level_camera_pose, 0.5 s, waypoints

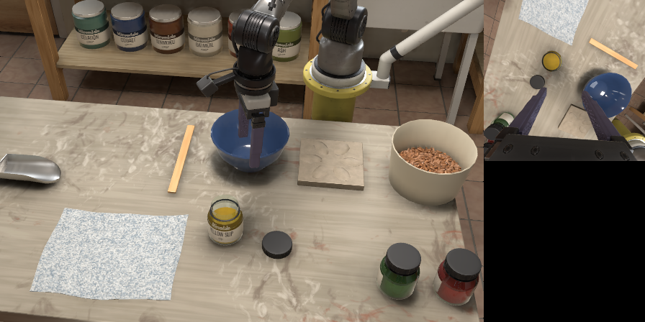R 10 699 780, -5 100 2, -24 -3 97, 71. Camera 881, 0 69 73, 100 0 0
R503675445495600502476497597071

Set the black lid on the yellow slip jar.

R515692424499600500438500578071
